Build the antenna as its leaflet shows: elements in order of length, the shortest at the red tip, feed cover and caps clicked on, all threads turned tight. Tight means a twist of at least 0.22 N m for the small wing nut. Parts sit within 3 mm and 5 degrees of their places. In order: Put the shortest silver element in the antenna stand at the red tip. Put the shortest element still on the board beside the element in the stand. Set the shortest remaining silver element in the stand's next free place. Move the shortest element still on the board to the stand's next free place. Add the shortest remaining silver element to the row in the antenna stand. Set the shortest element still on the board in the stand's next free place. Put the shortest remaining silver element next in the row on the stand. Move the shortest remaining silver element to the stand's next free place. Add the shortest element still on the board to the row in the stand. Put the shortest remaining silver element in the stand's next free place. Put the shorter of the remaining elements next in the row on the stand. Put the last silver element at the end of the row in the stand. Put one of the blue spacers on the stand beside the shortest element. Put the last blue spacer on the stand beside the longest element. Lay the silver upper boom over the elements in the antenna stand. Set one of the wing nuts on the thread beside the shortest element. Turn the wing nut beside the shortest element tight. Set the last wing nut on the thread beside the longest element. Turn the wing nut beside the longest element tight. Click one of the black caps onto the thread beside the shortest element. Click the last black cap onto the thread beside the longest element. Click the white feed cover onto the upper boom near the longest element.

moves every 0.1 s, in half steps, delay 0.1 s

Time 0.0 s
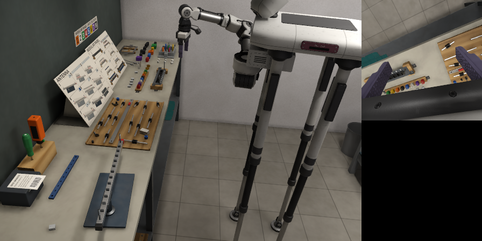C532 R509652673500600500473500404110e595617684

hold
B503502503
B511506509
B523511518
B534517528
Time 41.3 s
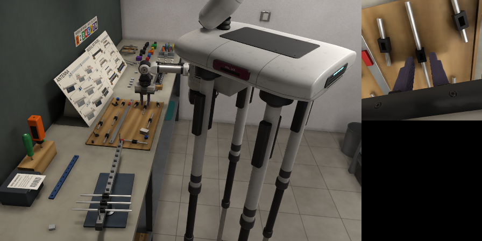C532 R456723645500600500600500494026e546664639

R498520500
hold
R500500500
R502498500500500500474
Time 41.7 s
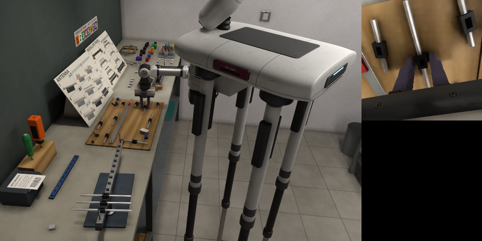C532 R456727645500600500600500494026e546667639

hold
R500500500
hold
hold
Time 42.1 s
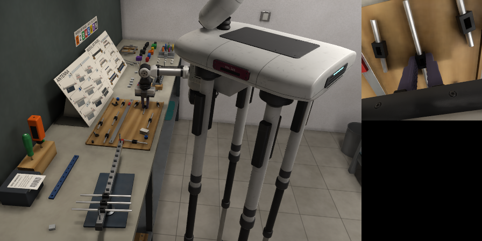C532 R456727645500600500600500494015e546667639

hold
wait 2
R500482500
R499462496
R499438477500502500500e501468504
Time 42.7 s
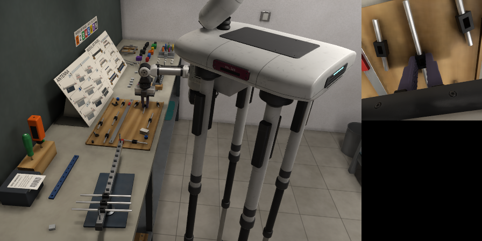C532 R456724645500600500600500494015e546666639

R498426454500504500500e497460505
R495434427500512500500e493470505
R494452407498518500500e483482504
R492466394498524500500e476488505
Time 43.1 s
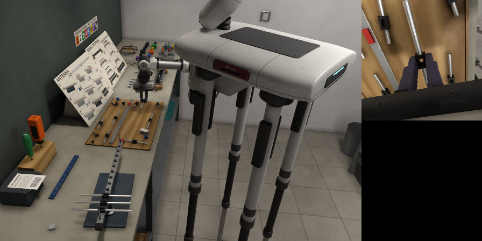C532 R455711634499600501599501488015e546660640

R493472390498526500500e466490505
R494472388498526500500e458488505
R493474390498528500500e452490506
R493474390498528500500e440488503
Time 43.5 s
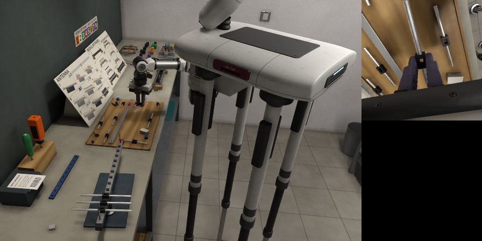C532 R453705611500600500595500470015e539657641

R493474390498528500500e434484502
R493472390498528500500e423474498
R493474390498528500500e415476496
R493474390498526500500
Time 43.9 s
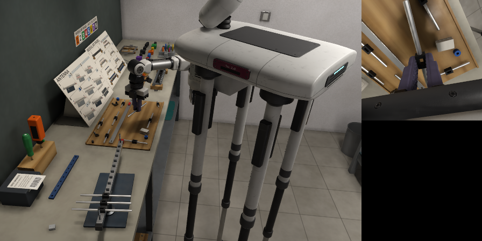C532 R451699588500600500587500451015e525653642

R493472390498528500500
R493472390500528500500e399462476
R493474390500528500500e393460464
R493474390498528500500e397456457
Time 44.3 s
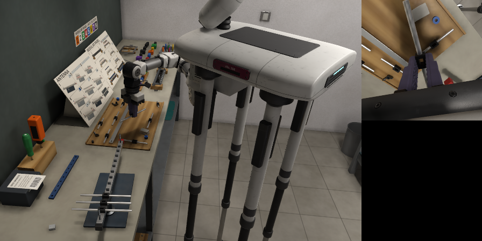C532 R450694566500600501576501435015e505647639

R491474390498528500500
R493478390498528500500
R492482388498528500500
R492486388498528500500
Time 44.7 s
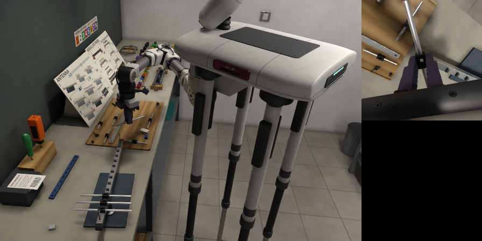C532 R448689543500600500562500421015e483638628

R494488388498528500500
R494492388498528500500e420464405
R494496388500526500500e427466402
R492502388500526500500e433474395
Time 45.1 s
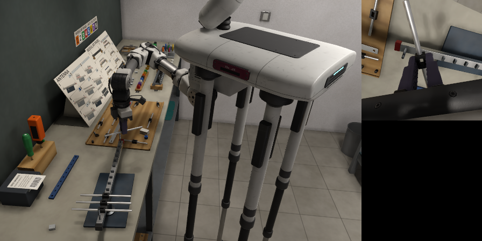C532 R446687519500600500545500411015e463631610

R492506388498528500500e441484395
R492510388498528502500
R494514388498528502500
R494518388500526500500
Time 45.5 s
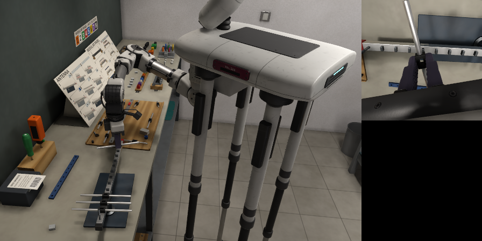C532 R444688496500600500527500404015e450626588

R491520390500526500500e469502389
R491522390498526500500e477504389
R493522390498524502500e484508394
R493526398498518502500e489516399
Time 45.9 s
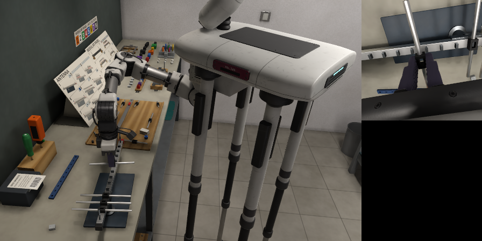C532 R442692472501600500508500400015e443627565

R493530410500510502500e492524412
R494534443500504500500e496522444
R498534473
R497524495
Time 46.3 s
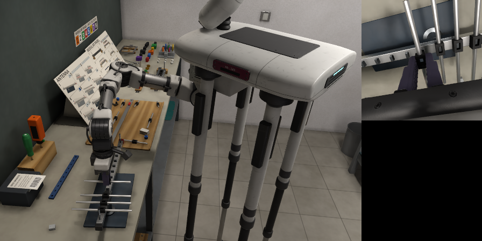C532 R440699457500600501501501400015e441631547

hold
hold
R500500500
R500502500
R500508500
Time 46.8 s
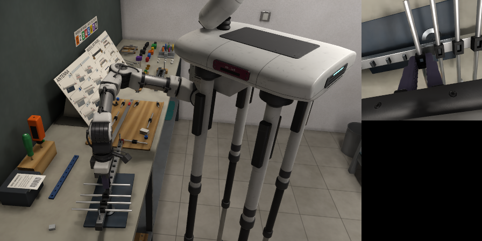C532 R440701456500600500501500400015e441632546

R500516500498502500500
R500520500
R500518502
R500518500
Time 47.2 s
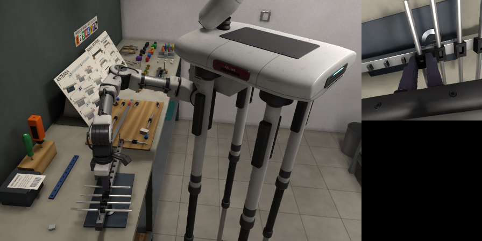C532 R440704456500600500500500400015e440634546

R500516500
R500510500
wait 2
R500504500500500500510
R500502500500500500507
hold
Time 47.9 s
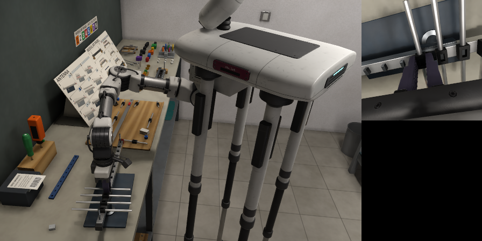C532 R440706456500600499500499400015e440636546

hold
R500502500
hold
R500490500
R502474502e503480503
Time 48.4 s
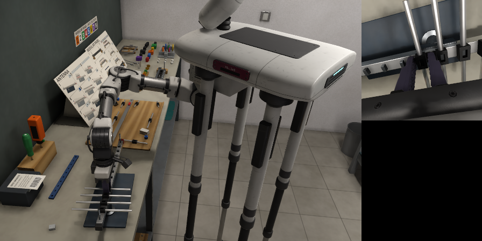C532 R440707456500600499500499400022e440636546

R504460521500498500500
R507454551500496500500
R511460580500492500504
R515472600500482500500e510480594
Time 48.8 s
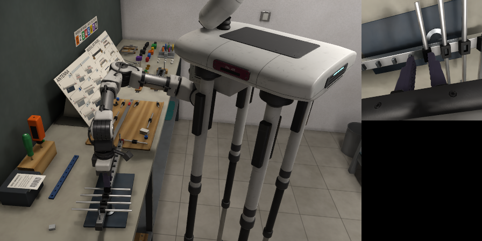C532 R441700461500600499502499400022e441631551

R517482608502472500500e516482604
R517484610502468500500e522488607
R517486610500468500500e530494609
R517490610500468498500
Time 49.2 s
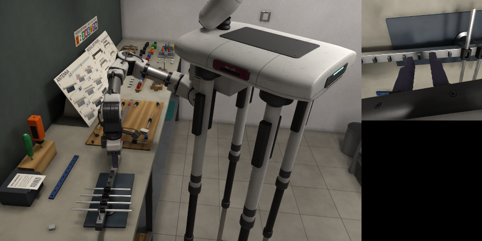C532 R445695482499600500518500402026e444628573

R517496610502468498500
R517498610502468500500
R517502612500466500500e560514609
R517506612500466500500e569516605
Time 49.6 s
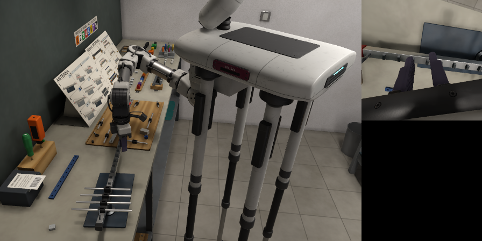C532 R449693505500600500540500409026e453629595

R517510610502468500500e576520602
R517514608502468500500e584526596
R515516610502468500500e593528590
R515518610502468498500
